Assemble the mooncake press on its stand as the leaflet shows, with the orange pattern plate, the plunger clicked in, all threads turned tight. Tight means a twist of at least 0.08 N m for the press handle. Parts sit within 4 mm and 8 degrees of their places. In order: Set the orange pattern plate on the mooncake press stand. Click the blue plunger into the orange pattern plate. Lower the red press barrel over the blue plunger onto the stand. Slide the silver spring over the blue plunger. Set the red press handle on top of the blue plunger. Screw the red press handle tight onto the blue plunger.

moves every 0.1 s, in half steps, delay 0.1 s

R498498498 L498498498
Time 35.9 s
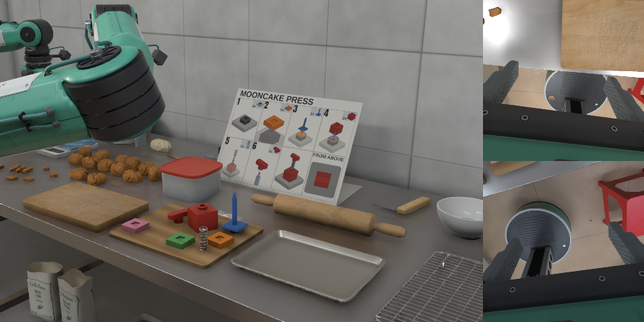C517 R442568510500600501573500432110e459529420 L367582622500600500574500432110e275540631

B501501497
B504502490
B507504480
B511505470
B515507461
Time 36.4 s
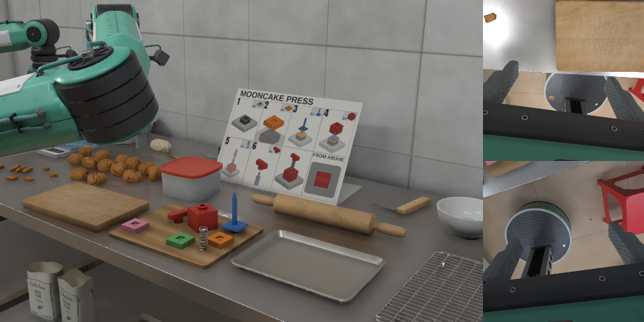C517 R444568506501600501570500428110e456529415 L375582622500600500570500429110e284540636

B519509452
B521511443
B524511436
B526512430
B528513425
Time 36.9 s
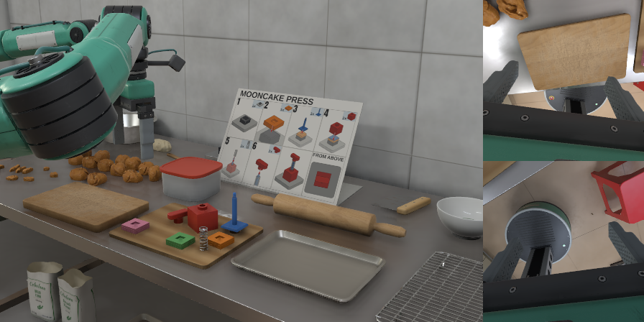C517 R451568491501600500555500417110e448529401 L405582617500600500555500417110e313540647

B530514421
B531514419
B531514417
B531514417
B531514419
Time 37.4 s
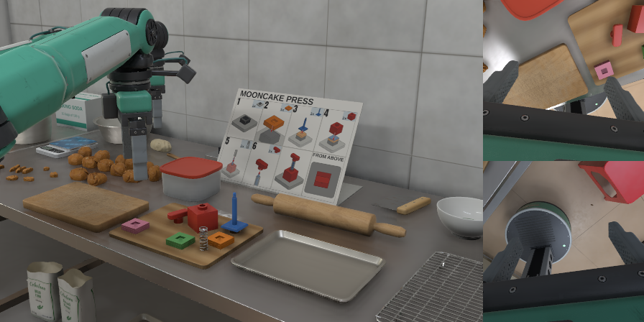C517 R456568462501600500525500403110e421529376 L453582597500600500526500403110e380540654

B529513422
B528513425
B526512430
B524511436
B521510444
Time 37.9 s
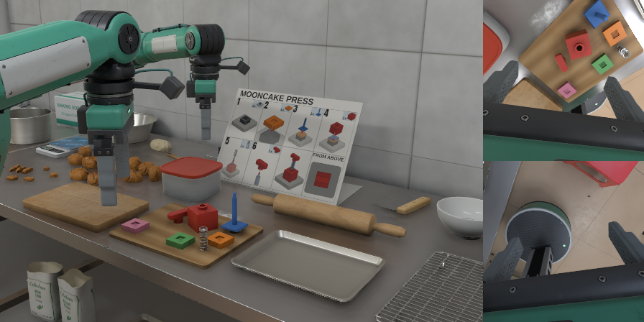C517 R452568438501600500499500400110e396529364 L485582569500600500499500400110e430540643

B517509453
B514507461
B511505471
B507504480
hold
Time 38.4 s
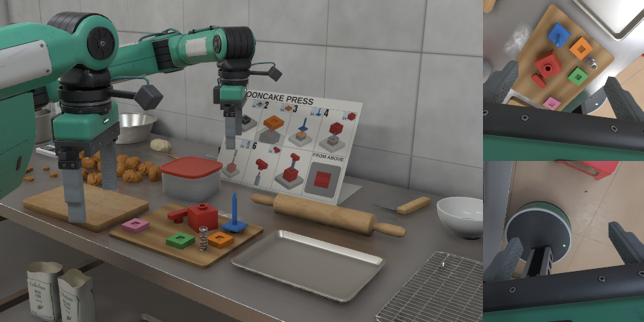C517 R449568427501600500486500401110e385529361 L497582553500600500487500401110e451540634

hold
hold
hold
hold
hold
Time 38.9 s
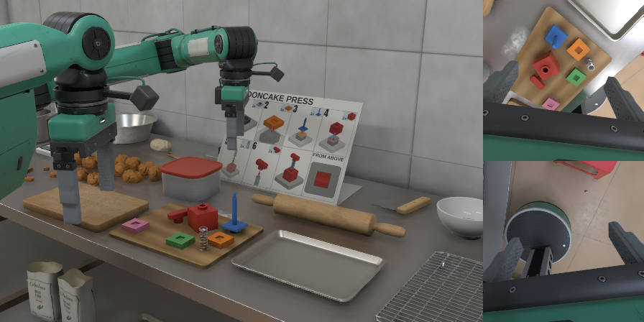C517 R448568427501600500485500401110e383529361 L498582552500600500486500401110e454540633

hold
hold
L494506498500494500460
L492518496500484500460
L490530492500474500460
L486540491500466500477
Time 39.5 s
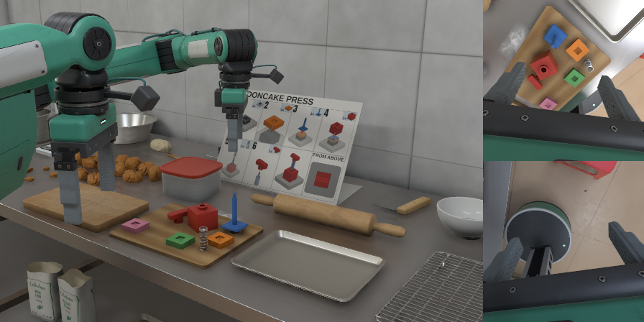C517 R448568427501600500486500401110e383529361 L497585551500600500494500400071e454542633

L481554485500458500500
L477564483500450500500
L475570481500444498500
L475570481500440498500e506522494
L477570481500442500500
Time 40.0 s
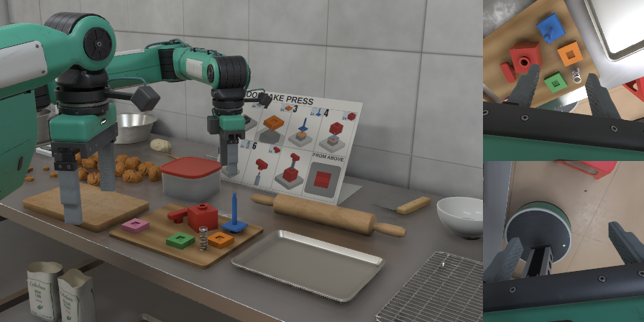C517 R448568427501600500485500401110e383529361 L492601547500600500536500407059e455548632

L477566483498446500500
L479556485498452500500
L484544489500462500500
L488532493500474500500
L492520494500482500500
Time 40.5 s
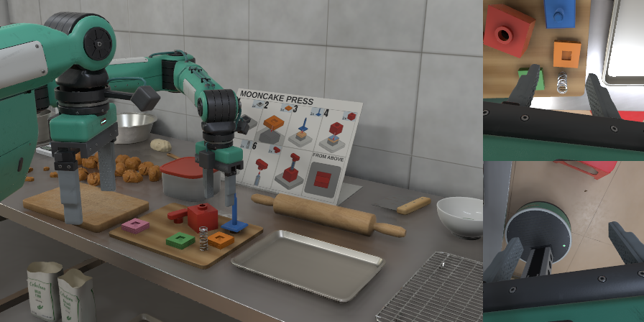C517 R448568427501600500486500401110e383529361 L488616542500600500572500431059e457554630

L494510498500490500500
hold
hold
hold
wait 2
L498496502
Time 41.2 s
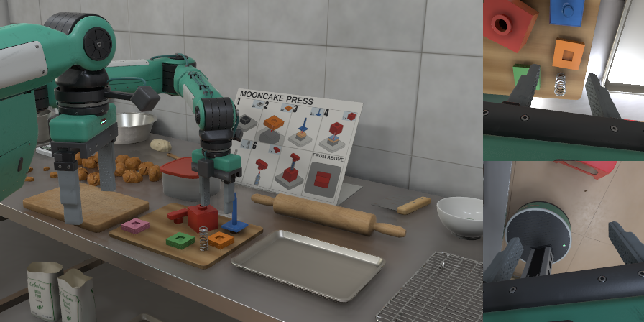C517 R448568427501600500486500401110e383529361 L487618542500600500576500435059e457555630

hold
hold
hold
L500516500
L502536498
L504554496
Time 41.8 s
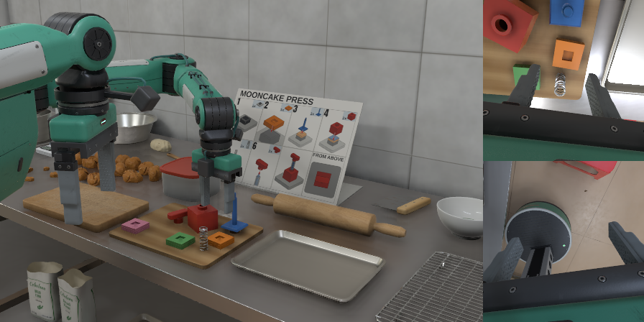C517 R448568427501600500486500401110e383529361 L487619542500600500576500435059e457556630

L506562496e505526488
L504560498e504522492
L502552498
L500542500
L498528500
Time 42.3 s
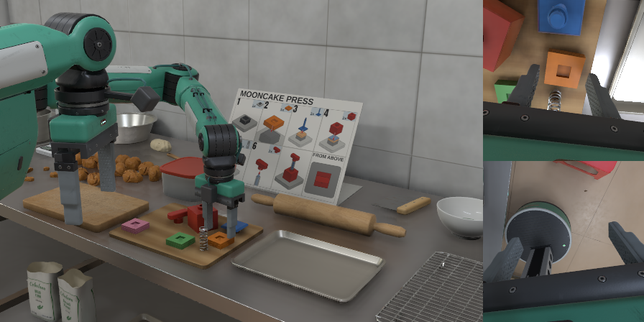C517 R448568427501600500486500401110e383529361 L488634541500600500576501435059e458562627

L498514502
hold
hold
L498498500500502500493
hold
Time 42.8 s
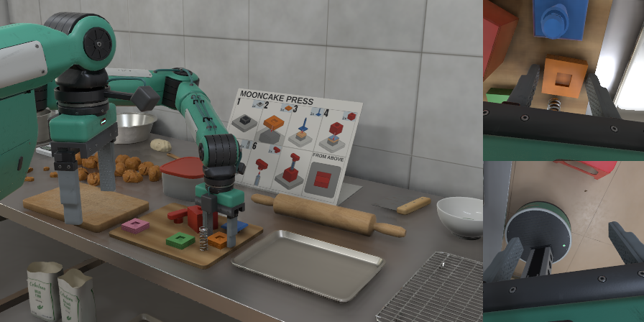C517 R448568427501600500486500401110e383529361 L488638541500600500576500435059e458564627

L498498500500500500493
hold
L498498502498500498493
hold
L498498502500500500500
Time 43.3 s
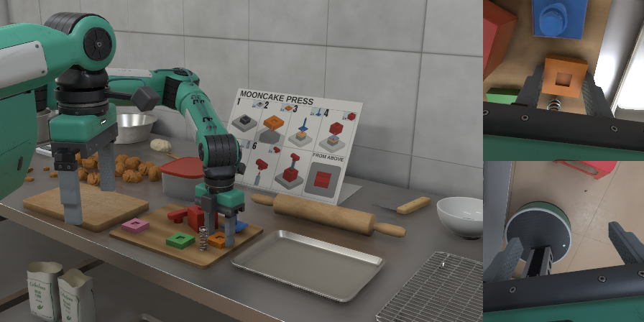C517 R448568427501600500486500401110e383529361 L488638541500600500576500435047e457564627

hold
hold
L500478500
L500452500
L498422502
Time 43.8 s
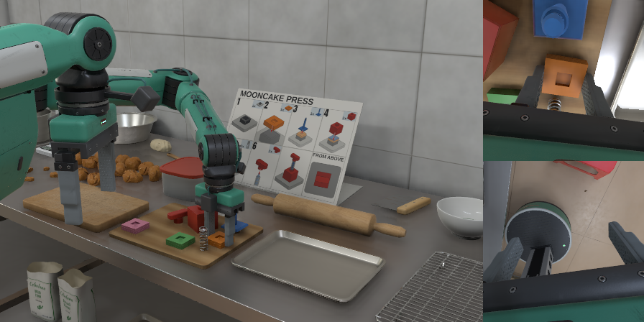C517 R448568427501600500486500401110e383529361 L488635541500600500576500435047e458562627

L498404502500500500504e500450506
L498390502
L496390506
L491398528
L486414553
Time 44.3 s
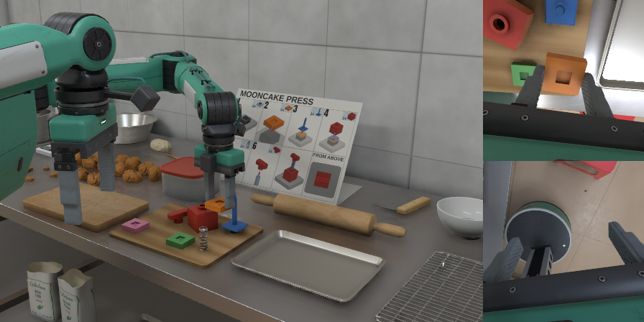C517 R448568427501600500485500401110e383529361 L488609542500600500576500435047e456550631

L481446581
L478480601500498500500e441492575
L475502609
L475510609
L475514609
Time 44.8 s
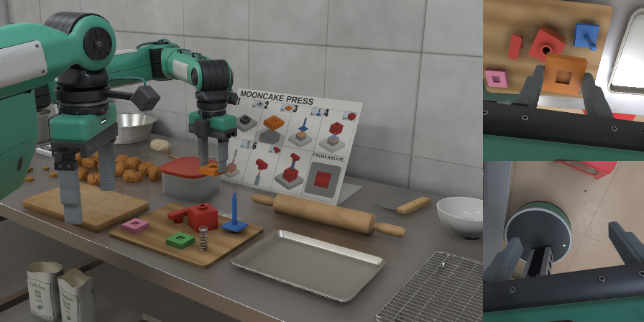C517 R448568427501600500486500401110e383529361 L484600562501600499576499435047e443548647

L475512609
L475510609502498500500
L475510609
L475512607
L475512607
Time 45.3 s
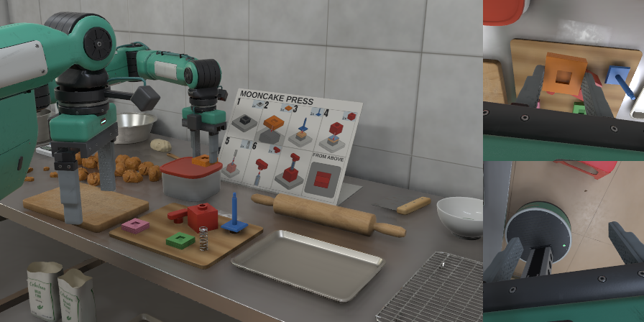C517 R448568427501600500485500401110e383529361 L477604591500600500577500436047e420552665

L475512607500498500500
L475512607
L475510609
L475510607
L475510607
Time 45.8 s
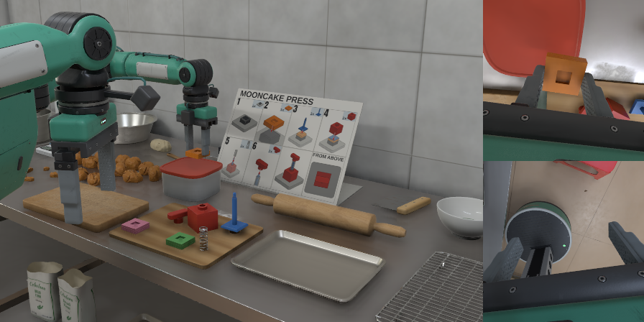C517 R448568427501600500485500401110e383529361 L470608623500600500577499437047e390554676

L477510607500498500500
Re504500502 L477510607e436506507
L475512607e442510502
L475510607
L475510607502498500500
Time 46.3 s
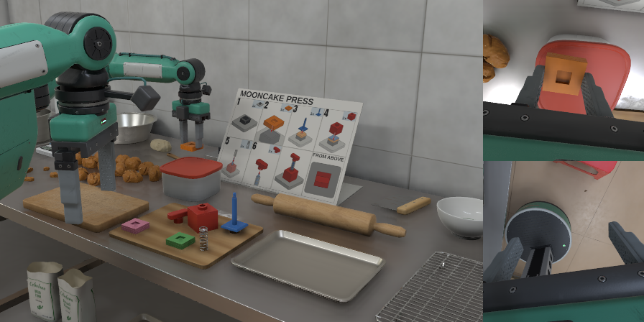C517 R448568427501600500486500401110e383529361 L464611652500600499578499437047e372555677

L477510607
L483512607
L497512608e496502498
L513512608e518504499
L534512601502498500500e546502500
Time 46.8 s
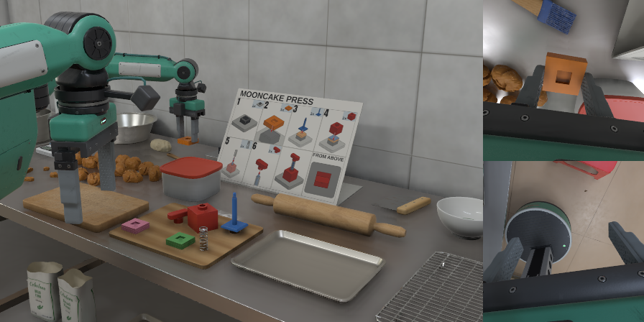C517 R448568427501600500485500401110e383529361 L460615681500600499578500438047e368555677

L554510592
L571512579502498500500
L583510569
L589508562
L584506554
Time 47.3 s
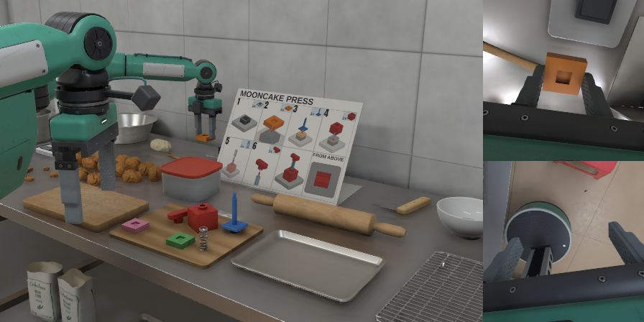C517 R448568427501600500486500401110e383529361 L477619704499600499579500439047e391554675

L568506541
L547502528502498498500
L525498513
hold
hold
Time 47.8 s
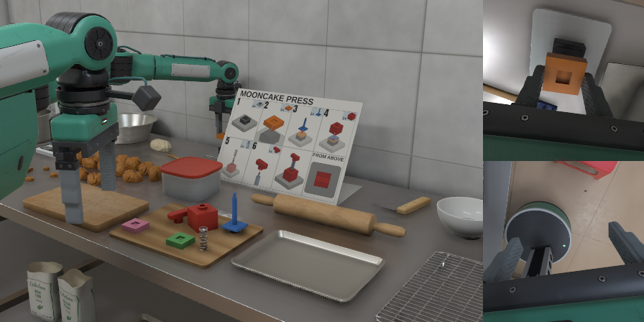C517 R448568427501600500486500401110e383529361 L489620713500600500580500440047e406555671

hold
hold
hold
L500498496
hold
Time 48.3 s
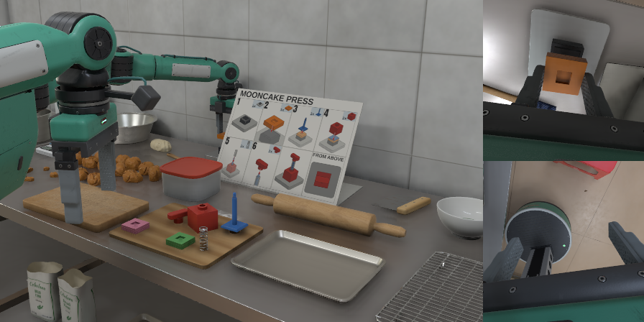C517 R448568427501600500485500401110e383529361 L490620712500600500580500440047e406555671

hold
L498496498
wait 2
L502510500502500500500
L504524504504500498500
L502530502
L498526500
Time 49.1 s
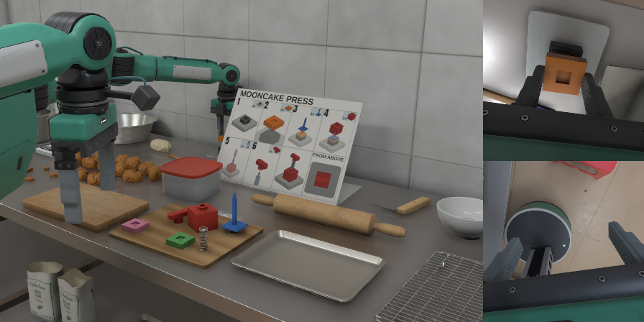C517 R448568427501600500485500401110e383529361 L491623712500600502580501440047e407555671

L498520498
L498514498
L498512498
L498512498
hold
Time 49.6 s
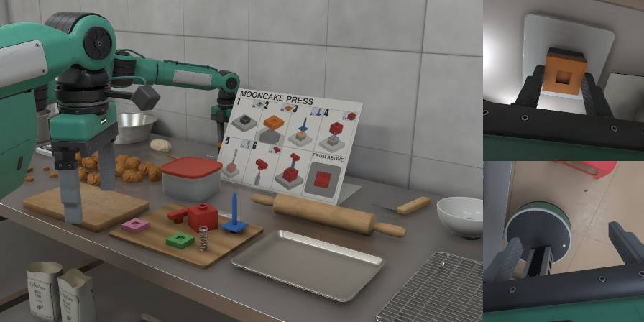C517 R448568427501600500486500401110e383529361 L491628713502600502580500440047e408557670

L498512498
hold
hold
L498512498500500502515
hold
hold
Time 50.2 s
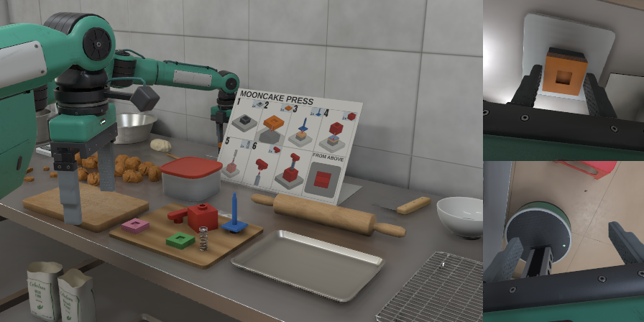C517 R448568427501600500485500401110e383529361 L491630713501600502580500440062e409557670

hold
L496482498
L496462498
L481450487
L455450468
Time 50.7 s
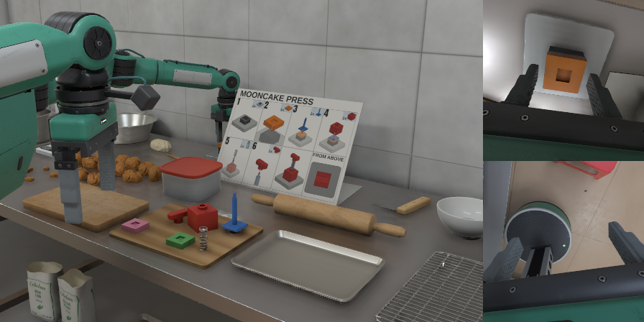C517 R448568427501600500486500401110e383529361 L490625712501600502580500440062e406556671

L428454451500500500493
L413460440
L409466432500500500493
Re504500502 L413468426e398506512
L428470415498498500493
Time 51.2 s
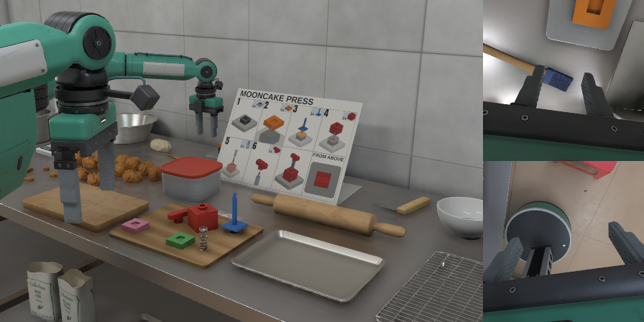C517 R448568427501600500485500401110e383529361 L469615696501600503580501440048e377554677

L446474402
L465478393498500502493
L489482386498500502500
L509486386498500502494
L523490385
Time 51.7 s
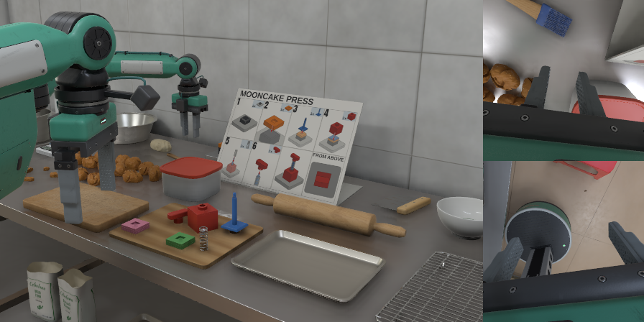C517 R448568427501600500485500401110e383529361 L462610672501600502580501440028e368555677

L527494389498498500500
L529494389
L529492389
L531492389
L531492391
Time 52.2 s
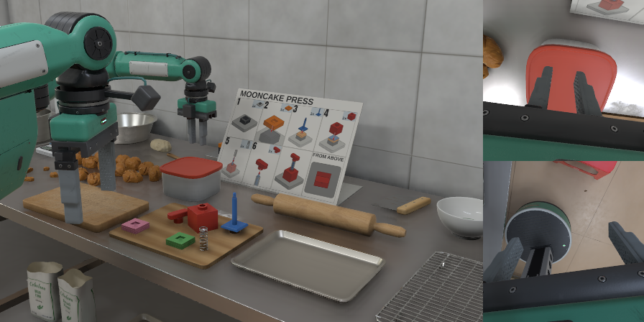C517 R448568427501600500486500401110e383529361 L470609643501600502581501441028e382554677

L531492391
Re502502500 L529494391e587494478
L529494391498500500500
L531490391
L529494391
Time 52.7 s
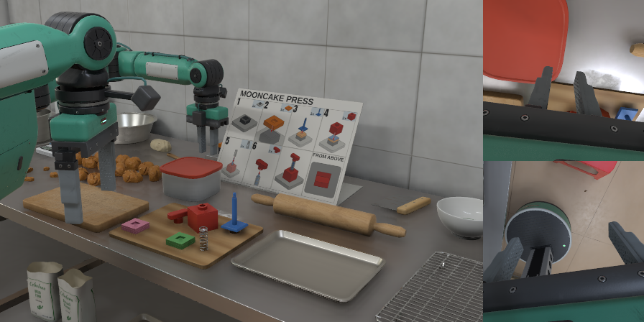C517 R448568427501600500486500401110e383529361 L480607611500600501581500441028e409552670

L531494391500498500500
L531492391e594488448
L529492391
L529492393498500500500
L531494393
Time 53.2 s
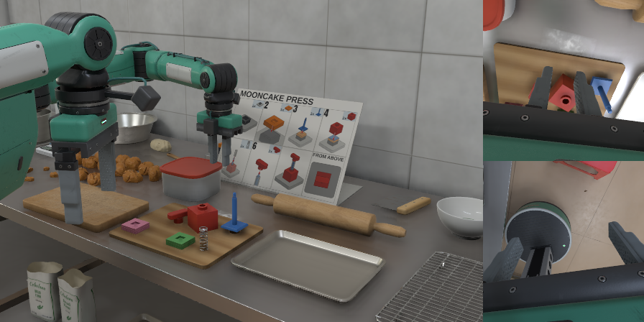C517 R448568427501600500486500401110e383529361 L489606582500600501581501442028e433550656

L531492391
L528498397e575490423
L524508409
L517520437498498498500
L507536472
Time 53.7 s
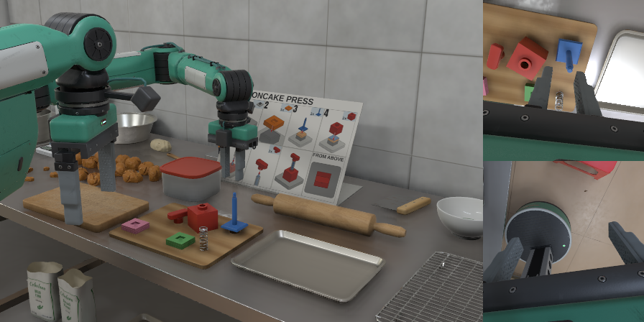C517 R448568427501600500486500401110e383529361 L496607558500600501581501442028e449549641

L500534496
L498516502
L498502502
hold
hold
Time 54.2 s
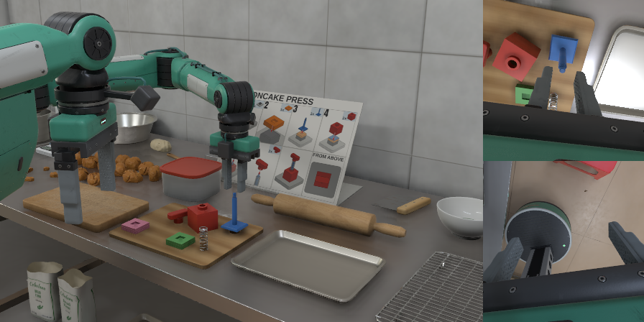C517 R448568427501600500485500401110e383529361 L497612556500600500582500443028e451552638

hold
hold
L496500504
hold
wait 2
L500518500
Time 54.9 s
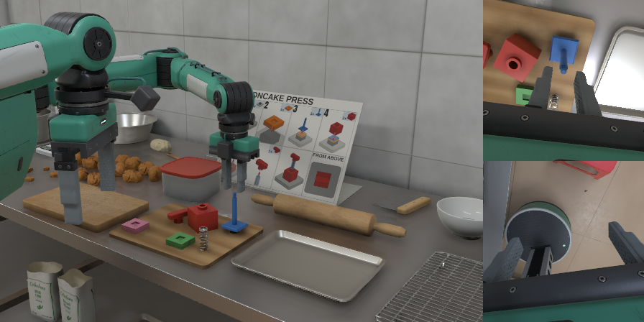C517 R448568427501600500485500401110e383529361 L497612557500600500582500443028e451552638

L500538500
L498556500
L498562502
L498562502
L498556502e506522490
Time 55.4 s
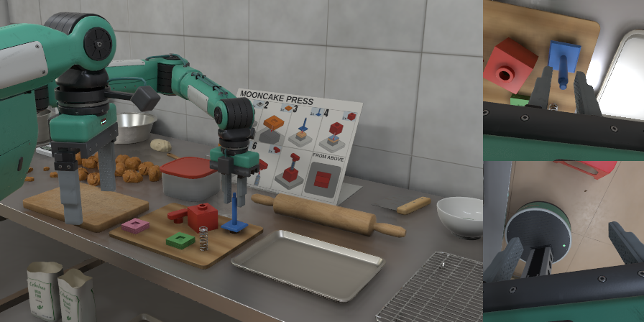C517 R448568427501600500486500401110e383529361 L497623557500600500582500443028e451557638

L498544500e504514494
L498530500
L498516500
hold
hold
